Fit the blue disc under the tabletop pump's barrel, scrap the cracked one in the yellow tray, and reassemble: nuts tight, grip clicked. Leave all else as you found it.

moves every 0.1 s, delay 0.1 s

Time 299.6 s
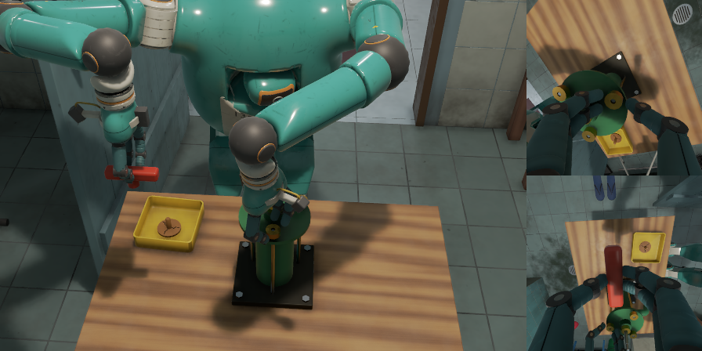C542 R440686460501600500508500600015t500484643i512517645m488517645e386644510 L501708448511598518451521416031t500525645i512477646m488476647e549650488

L503500499500440500500
L503500500499440500500
L503500501498440500500
L502502502498440499500
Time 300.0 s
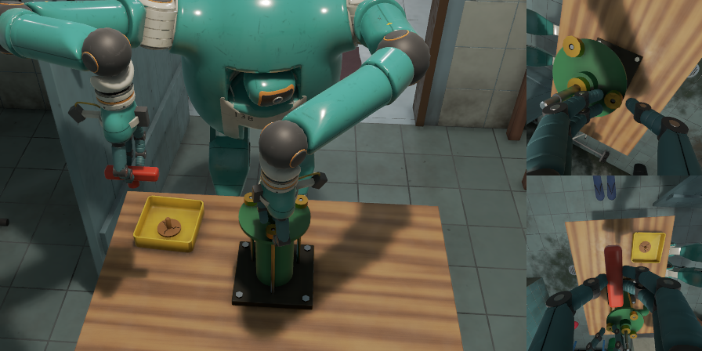C542 R440686460501600500508500600015t500484643i512517645m488517645e386644510 L502707448492598520534521408031t500525645i512477646m488476647e557648489

L502502502498439498500e523480509
L501502503498439498500
L501501503499439498500
L500502503500440498500
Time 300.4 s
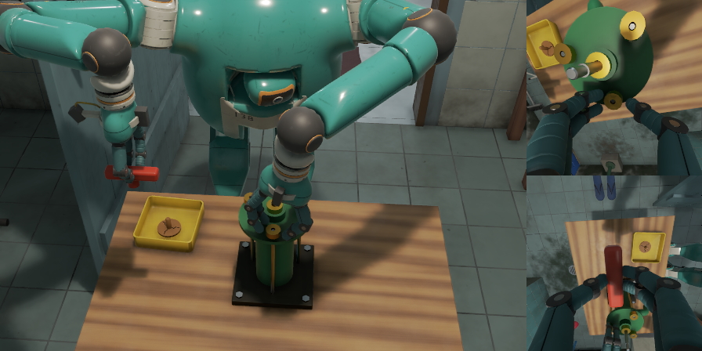C542 R440686460501600500508500600015t500484643i512517645m488517645e386644510 L502708448483598505593517469031t500525645i512477646m488476647e568640492

L500501502500444498500
L500500501500464499500
L500500500500486500500
hold
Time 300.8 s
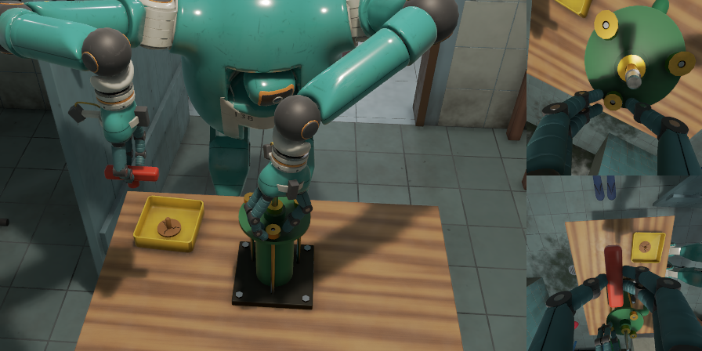C542 R439686460501600500508500600015t500484643i512517645m488517645e386644510 L502709449485599495594516532031t500525645i512477646m488476647e568632496

hold
L500500500500501500500t500496500i500504500m500504500
L500501500m500505500
L500501500500501500500t500496500i500505500m500505500
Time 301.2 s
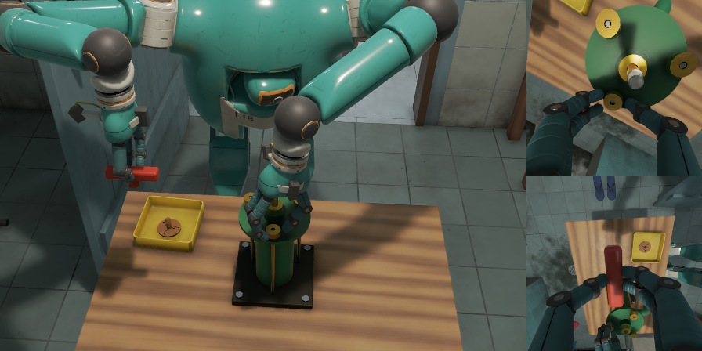C542 R440686460501600500508500600015t500484643i512517645m488517645e386644510 L502709449485599494593516532028t500523645i512478646m488478647e568632496

L500501500500502500500t500496500i500504500m500505500
L500501500500503500500t500499500i500501500m500501500
L500502500500508500500t500491497i500507498m500507498
L500502499500527500500t500480491i500516494m500515494
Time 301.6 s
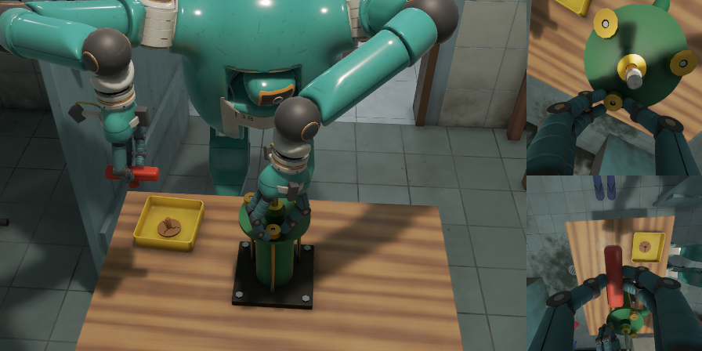C542 R440686460501600500508500600015t500484643i512517645m488517645e386644510 L502709449485599495595516528021t500520645i512481647m488482647e568633496

L500501498501548500500t500474487i500522491m500520491
L500501498501559500500t500477488i500521491m500518492
L499500498500560500500t500476488i500523491m500520492e489518491
L499500499500560500500t500475488i500523490
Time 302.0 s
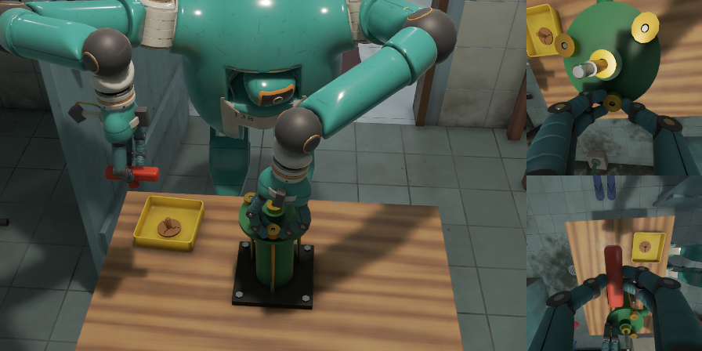C542 R440686460501600500508500600015t500484643i512517645m488517645e386644510 L502710448485599505595516472016t500516644i512482646m488485646e568640492

L499500499500560500500t500476488
L499500499500561500500
L498501499500561500500t500477489i500522491m500519492
L498500500500561500500
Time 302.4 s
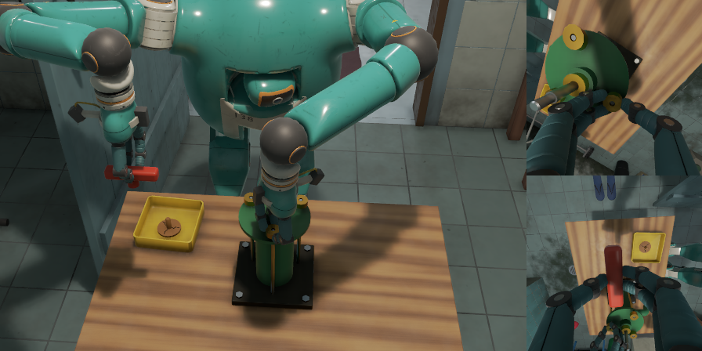C542 R439686460501600500509500600015t500484643i512517645m488517645e386644510 L501710448494599515538516409016t500516644i512482646m488485646e560647489

L499500500500560500500t500478490i500521491m500518492
L499500500500561500500t500479490e487501500
L499500501500561500500i500520492m500517493
L499501501500561501500
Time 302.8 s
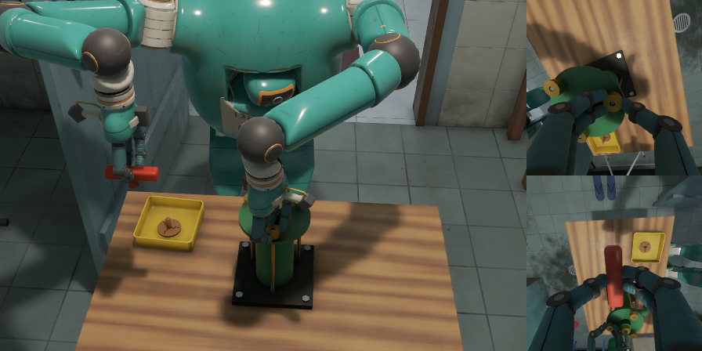C542 R439686460501600500509500600015t500484643i512517645m488517645e386644510 L501710448509599513443516419016t500516644i512482646m488485646e553650488

L499501501500560501500
L500500501500560500500
L500500501500561500500
L501500501500560500500
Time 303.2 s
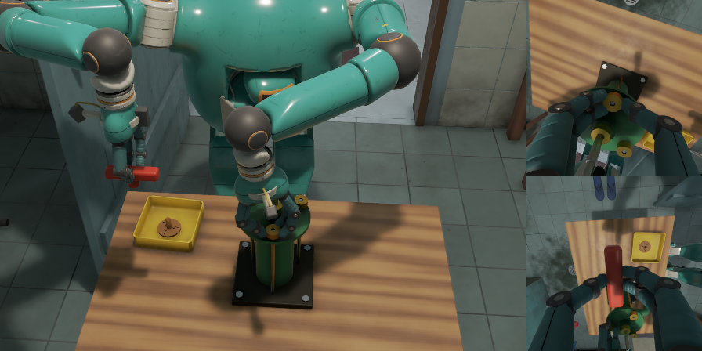C542 R440686460501600500508500600015t500484643i512517645m488517645e386644510 L501710449516599502402516493016t500516644i512482646m488485646e554650488

L501500501500560501500t500480491e517497501
L501500501500561501500
L501500500500557500500
L500500500500536500500
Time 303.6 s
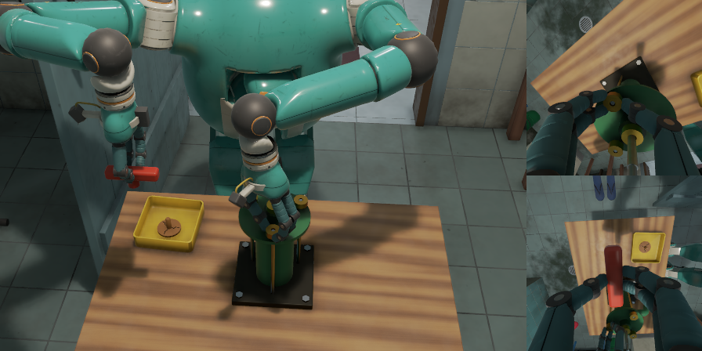C542 R440686460501600500508500600015t500484643i512517645m488517645e386644509 L501710449511599489432516572016t500517644i512483646m488485646e560649489

hold
L499500499500502501500t500480491i500519492m500515494
hold
hold
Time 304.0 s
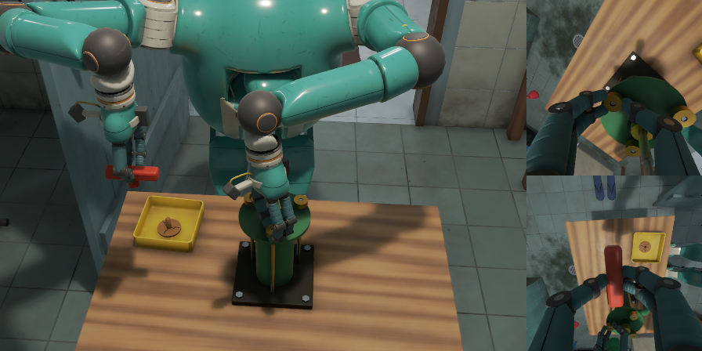C542 R440686460501600500509500600015t500484643i512517645m488517645e386644509 L501710449508599487449515585016t500517644i512483646m488485646e564650489

Lt500485494i500514495m500511496
L499499499t500495499i500505499m500504499
L499498499t500501500i500499500m500499500
L499498499500499500500t500502500i500498500m500498500
L498498499500497500500t500502499i500497499m500497499
L499499500499491500500t500503500i500496500m500496500
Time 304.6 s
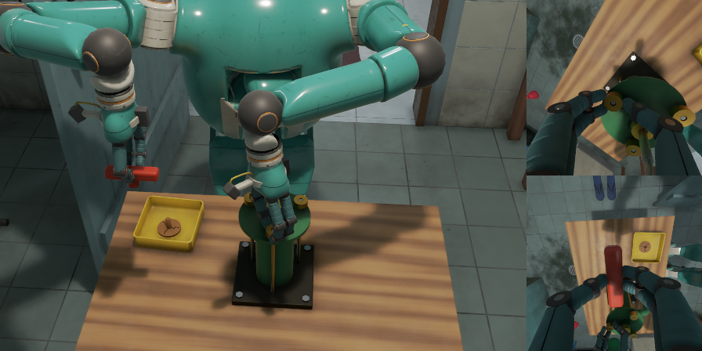C542 R440686460501600500508500600015t500484643i512517645m488517645e386644509 L501709449508599487449515585021t500520645i512481647m488483646e564650489

L499500500499471500500t500502500m500497500
L498500499500451500500t500502500i500498500e481495500
L498499498500442499500m500497500
L499499498499440499500t500502500i500499500m500497500
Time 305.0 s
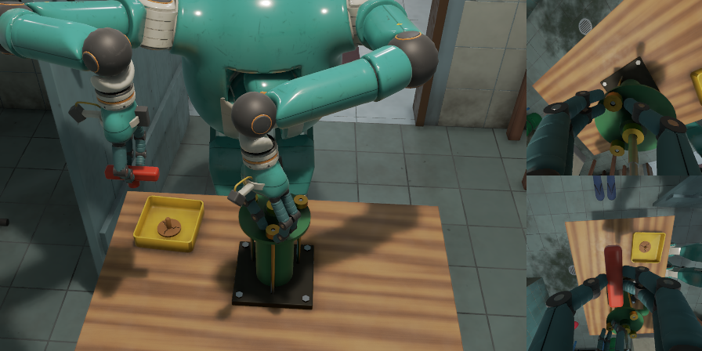C542 R440686460501600500509500600015t500484643i512517645m488517645e386644510 L501709449513599491420516558027t500522645i512478646m488480646e559649489

L500500498500440498500
L500498497500440498500
L500498497500440497500
L501498498501439497500m500499500
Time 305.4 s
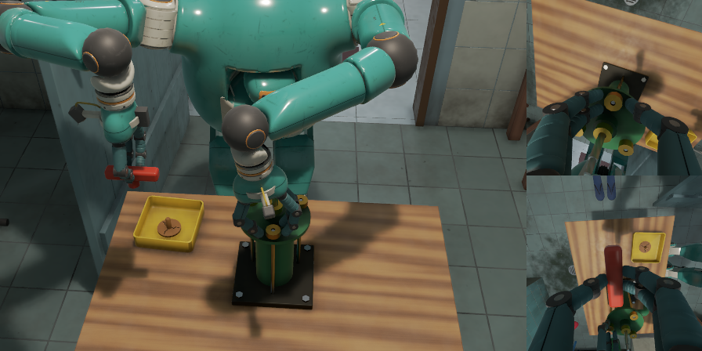C542 R440686460501600500508500600015t500484643i512517645m488517645e386644510 L501709448517598505405518475030t500524645i512477646m488477646e551649488

L502498498502440498500
L503498498501440498500
L503499499501440499500e513496501
L503500500500439500500
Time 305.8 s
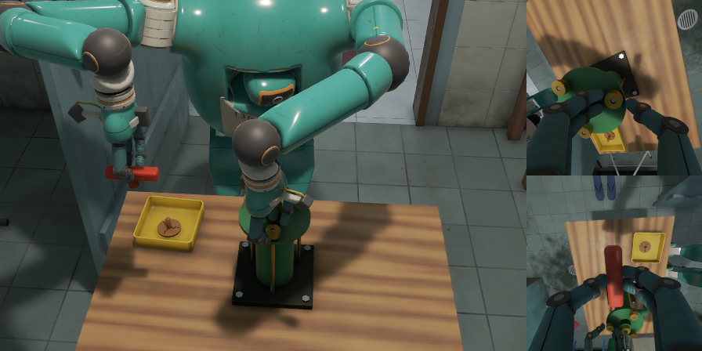C542 R440686460501600500508500600015t500484643i512517645m488517645e386644510 L501708448509598520460522411031t500524645i512477646m488476646e549651488

L503500500499440500500
L503501501498440499500i500499500
L503502502498440498500
L502502502498439498500
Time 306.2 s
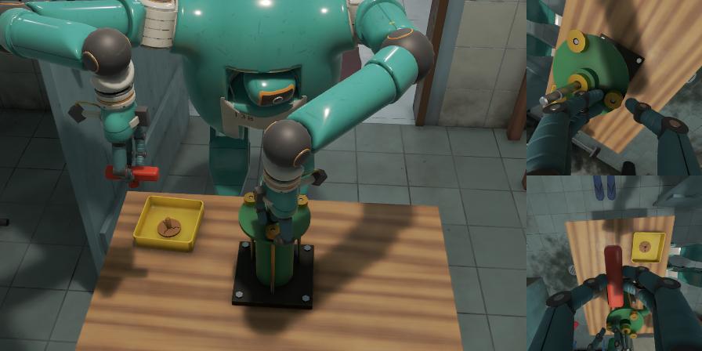C542 R440686460501600500508500600015t500484643i512517645m488517645e386644510 L502708448491598518544521413031t500524645i512477646m488476646e560647489

Rt500534480i500468482m500466480 L501502502498439498500e517477511
L500502502499440498500
L500501503499440498500
L500501503500443499500
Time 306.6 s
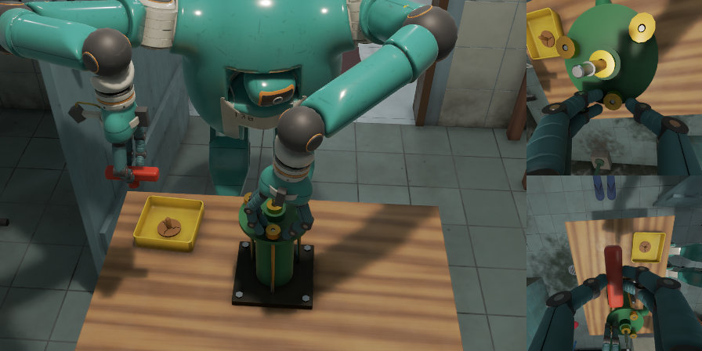C542 R440686460501600500508500600015t500484644i512517645m488516645e386644510 L502709448484599503596517479031t500524645i512476646m488476646e568638493

L500500501500464500500
L500500500500487500500
hold
hold
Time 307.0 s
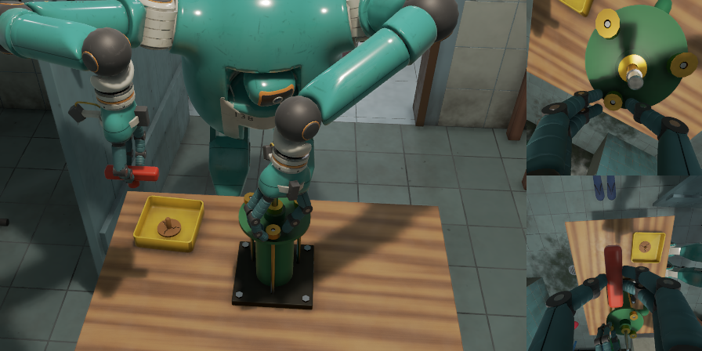C542 R440686460501600500509500600015t500484644i512516645m488516645e386644510 L502709449485599494593516532031t500524645i512476646m488476646e568632496

Lt500497500i500504500m500503500
L500501500m500504500
L500501500500501500500t500496500i500504500m500504500
L500501500t500497500i500504500m500504500
L500501500500503500500t500497500i500504500m500504500
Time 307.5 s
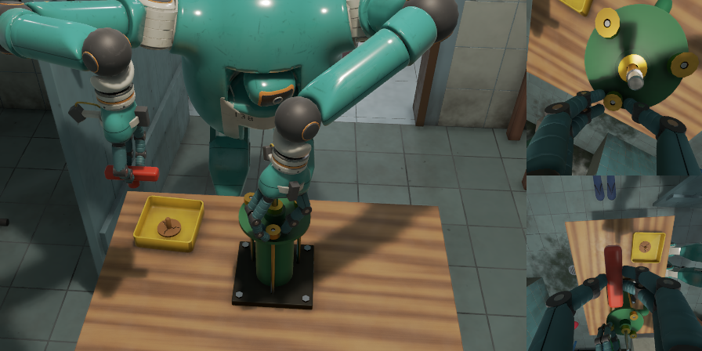C542 R440686460501600500508500600015t500484644i512516645m488516645e386644510 L502709449485599494593516532026t500522645i512479646m488479646e568632496

L500502500500508500500t500501500i500501500m500499500
L500501499500528500500t500491497i500507497m500506498
L500501498501548499500t500482492i500514494m500513495
L500501497501558500500m500514495
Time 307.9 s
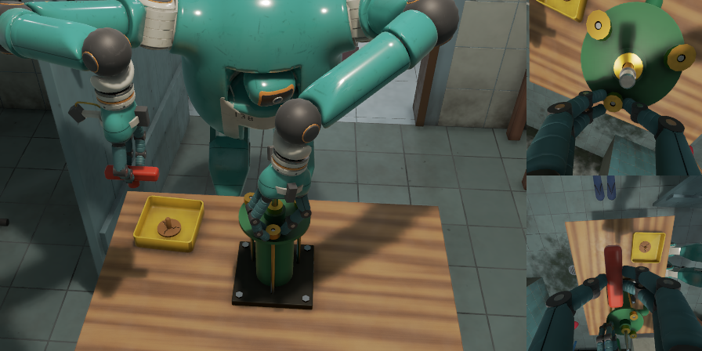C542 R440686460501600500508500600015t500484644i512516645m488516645e386644510 L502710449485599496596516522021t500520645i512482646m488481646e568635495

L499500497500560500500t500481491i500516494m500515494
L499500498500561500500t500479490i500518493m500517493
L498500498500561500500t500476487i500521491m500520491
L498500499500560500500t500473485i500523490m500522490
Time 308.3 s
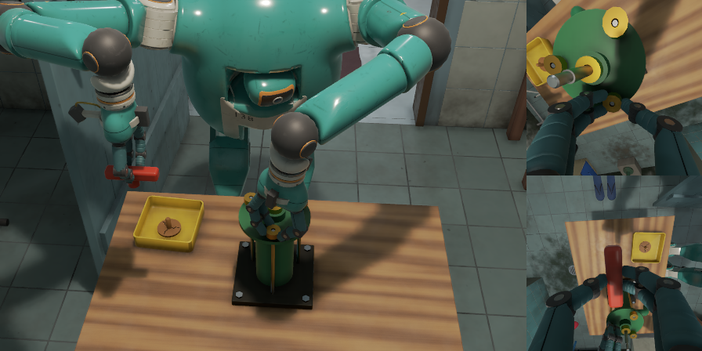C542 R440686460501600500508500600015t500484644i512516645m488516645e386644510 L502710448489599510573515434016t500516644i512483645m488484645e565644490

L498500499500561501500t500471483i500525488m500524488e480509496
L498500500500561501500t500472484m500524489
L498499500500560500500
L498499501500560500500
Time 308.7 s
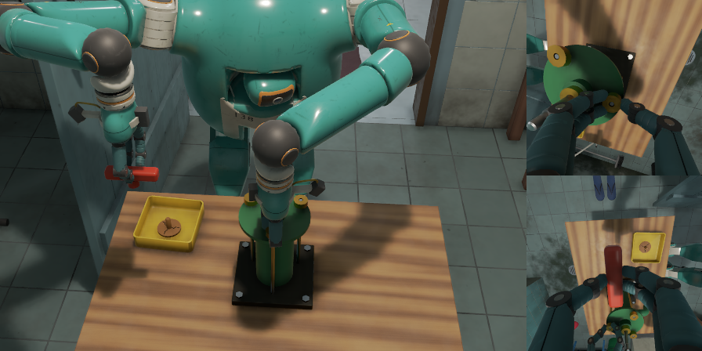C542 R440686460501600500508500600015t500484644i512516645m488516645e386644510 L501710448500599516494516401015t500515643i512484645m488484645e556649488

L498500501500560500500
L499500501500561500500
L499499502500561500500e501497501
L500499502500560500500
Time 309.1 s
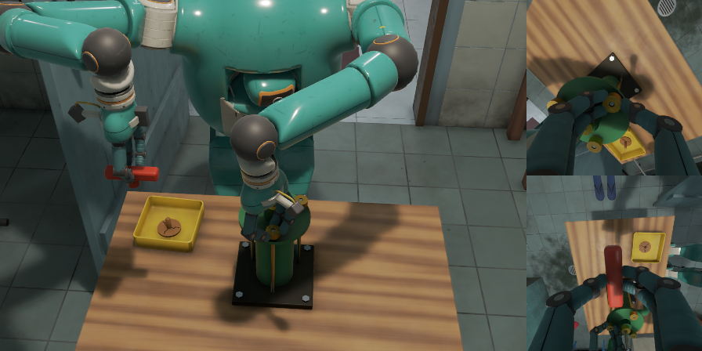C542 R440686460501600500508500600015t500484644i512516645m488516645e386644510 L501710448513599509420516442015t500515643i512484645m488484645e552650488

L500499502500560500500
L501500501501561500500
L501500501501561500500e516497501
L502499501500560501500
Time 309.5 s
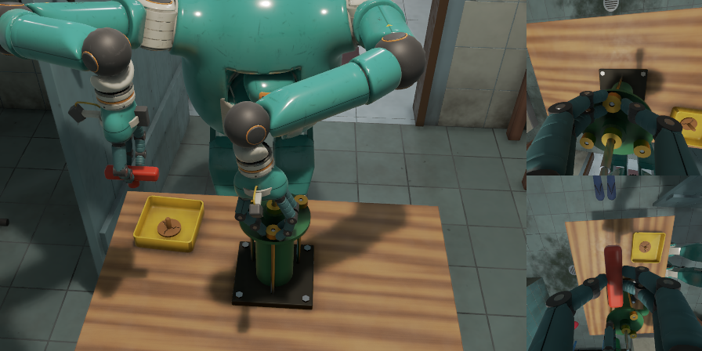C542 R440686460501600500508500600015t500484644i512516645m488516645e386644509 L501710449516599497402516515015t500515643i512484645m488484645e556650488

L502500500500556501500t500473485i500524489m500523489
L501500500500536500500
L500499499500514500500
hold
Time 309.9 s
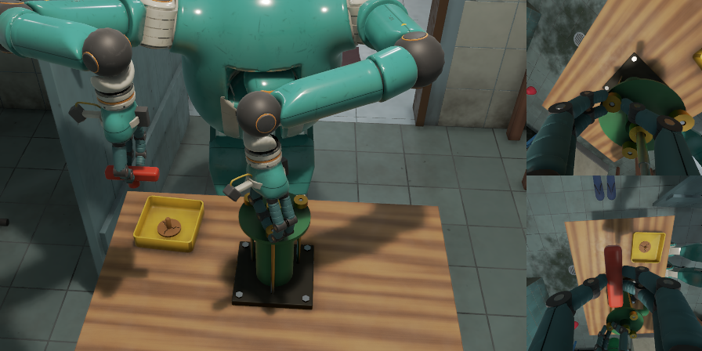C542 R440686460501600500508500600015t500484644i512516645m488516645e386644510 L501710449509599487447516584015t500516643i512484645m488484645e564650489

hold
L500499499t500479490i500518493m500517493
L500498499t500493497i500506498m500506498
L500497499t500501500i500499500m500499500
L500497499500498500500t500502500i500498500m500498500
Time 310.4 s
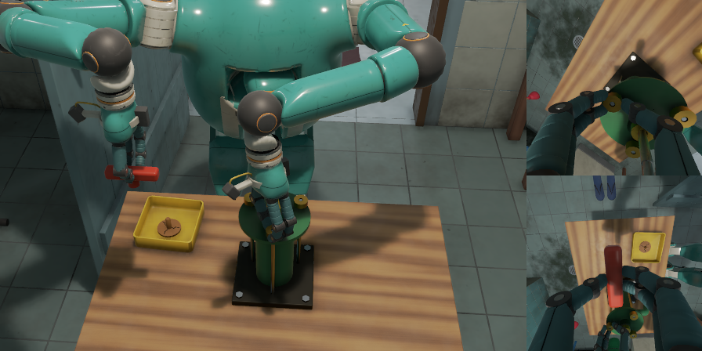C542 R440686460501600500508500600015t500484644i512516645m488516645e386644510 L501710449508599487450516585016t500517644i512484646m488484645e564650489

L500497499500496500500t500502500i500497500m500497500
L499499500500491500500i500497500m500497500
L499501499500473500500t500500499
L499501499500455500500
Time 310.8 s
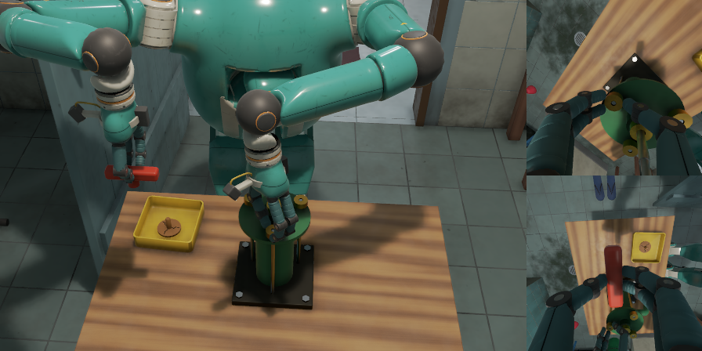C542 R440686460501600500508500600015t500484644i512516645m488516645e386644510 L501709449510599487440516579023t500520644i512480646m488480646e563649489

L499500498500446499500
L499499498500445499500e480498500
L499499498499445499500
L500499498499444498500t500500501i500499500m500499500
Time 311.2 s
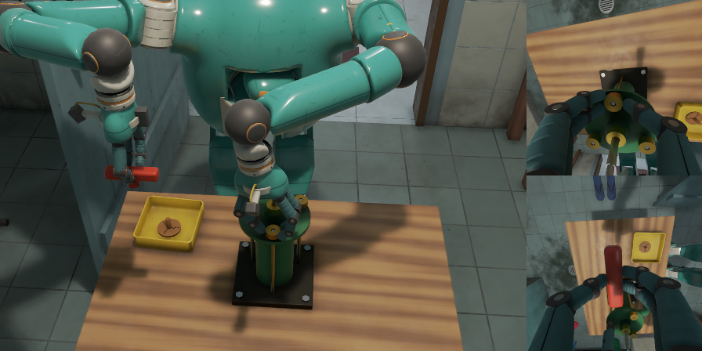C542 R440686460500600500508500600015t500484644i512516645m488516645e386644510 L501709448516599498402516514024t500520643i512480646m488480646e556649488

L500498498500444497500t500502501i500498500m500498500
L501498498501444497500t500503501
L502498498501444498500t500503501i500498501m500498501
L502498498502444498500
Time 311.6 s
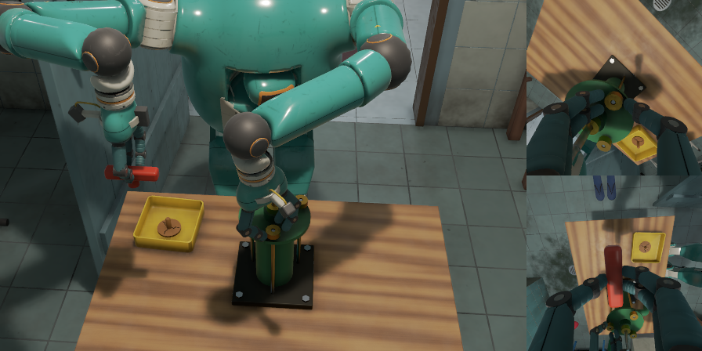C542 R440686460501600500509500600015t500484644i512516645m488516645e386644510 L501708448515598513424520438027t500522644i512478646m488478646e549650488

Re500500500 L502499498502444499500t500502501e504499500
L502499499501444499500i500499500m500499500
L503499499499445500500
L503501500499445500500
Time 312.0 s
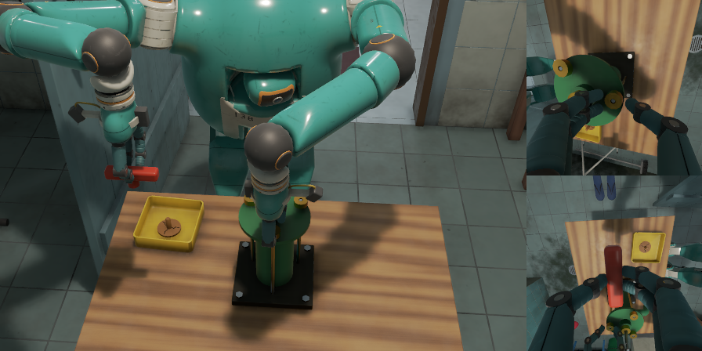C542 R440686460501600500508500600015t500484644i512516645m488516645e386644510 L501708447501597522494522403031t500524645i512477647m488477647e551650488

L503502501498444499500
L502502502498444498500
L501502502497444498500
L501503502497447497500e515479510
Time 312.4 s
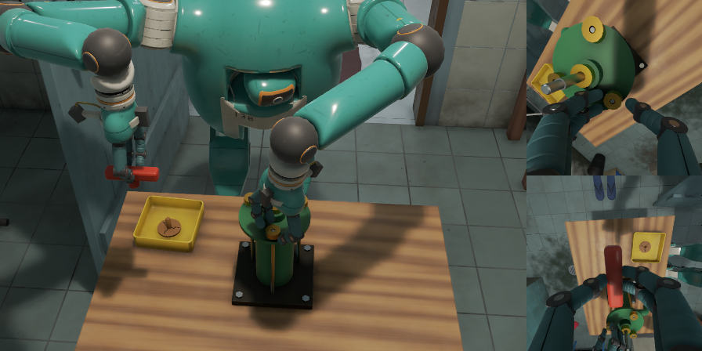C542 R440686460501600500508500600015t500484644i512516645m488516645e386644510 L502709448487598514568519429031t500524645i512476647m488476647e563646490

L501502502498467498500
L500501501500488499500
hold
L500500500500500500500
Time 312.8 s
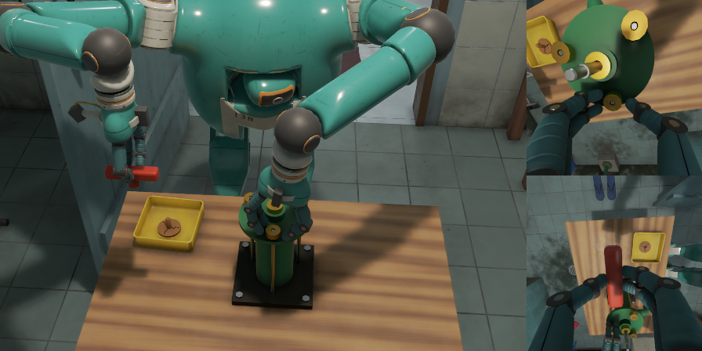C542 R440686460501600500508500600015t500484644i512516645m488516645e386644510 L502709448485599506591516461031t500524645i512476647m488476647e567640492

L500500500
hold
Lt500496500i500504500m500504500
Lt500495500i500505500m500505500
L500501500i500505500m500505500
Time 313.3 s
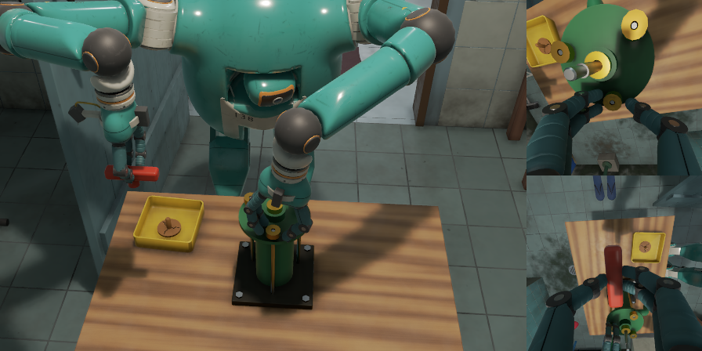C542 R440686460501600500508500600015t500484644i512516645m488516645e386644509 L502709448485599506591516461030t500524645i512477647m488477647e567640492

Lt500495500i500505500m500505500
Lt500495500i500505500m500505500
L501501500500501500500t500493498i500505498m500505498
L501501500500502500500t500478489i500518493m500518493
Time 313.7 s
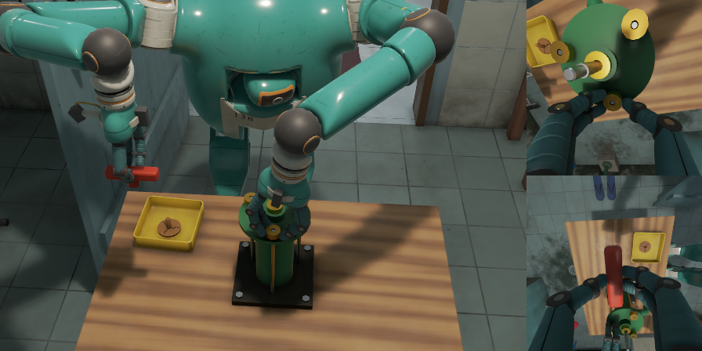C542 R440686460501600500508500600015t500484644i512516645m488516645e386644509 L502710448485599506591516461020t500519646i512481647m488482647e567640492

L500502500500503500500t500466479i500528486m500528486
L500501500500507500500i500528486
L499501499500525500500t500468481i500528486m500527487
L499500499500544500500t500468481i500529486m500528487
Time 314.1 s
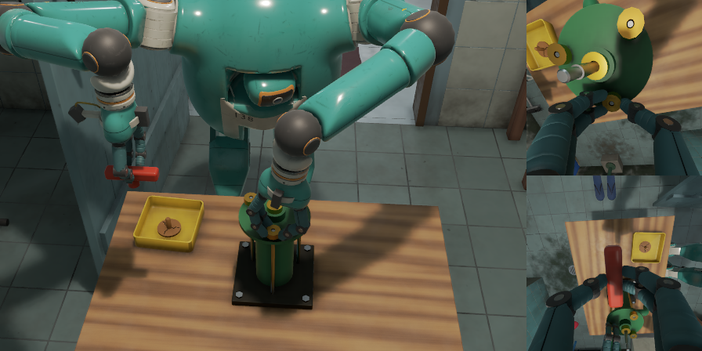C542 R440686460501600500508500600015t500484644i512516645m488516645e386644509 L502710448486599507588516455015t500515644i512483646m488484646e567641492

L499500499500552500500t500468480m500528486
L498500499500554500500
L498500500500554500500
L499500500500553500500
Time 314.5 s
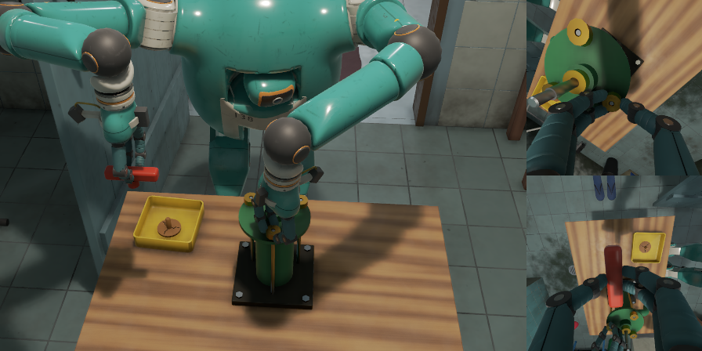C542 R439686460501600500509500600015t500484644i512516645m488516645e386644509 L502710448493599514538516409014t500515644i512483646m488484646e561647489

L499500500500548500500
L500500500500542500500
L500500501500538500500
L500500501500538500500
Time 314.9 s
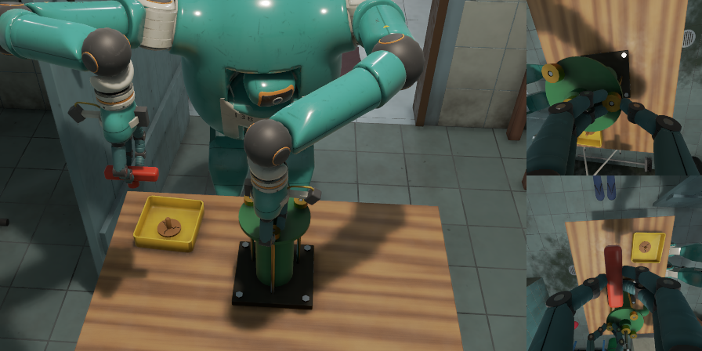C542 R439686460501600500508500600015t500484644i512516645m488516645e386644509 L501710448504599515470516406014t500515644i512483646m488484646e555650488

L500500501500538500500e496498501
L501500501500538500500
L501500501500538500500
L501500500500538500500
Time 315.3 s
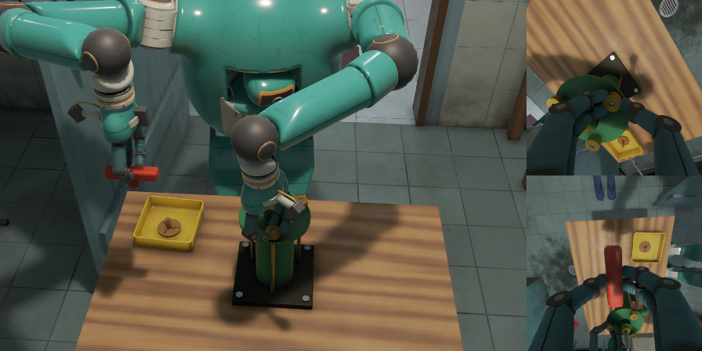C542 R439686460501600500509500600015t500484644i512516645m488516645e386644510 L500710448512599511425516436014t500515644i512483646m488484646e552650488

L501500500500537500500t500468481m500527487
L501500500500537500500
L501500500500538500500
L502500500499538500500
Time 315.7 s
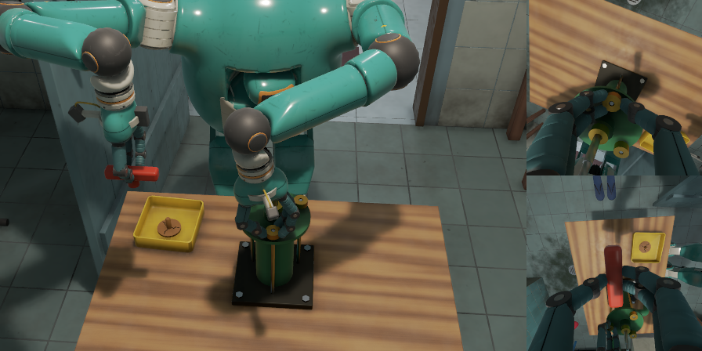C542 R440686460501600500508500600015t500484644i512516645m488516645e386644510 L500710449516599503402516485014t500515644i512483646m488484646e553650488

L502500500499538501500
L502500499500538501500e511496501
L502500499500539500500
L502500499500537500500
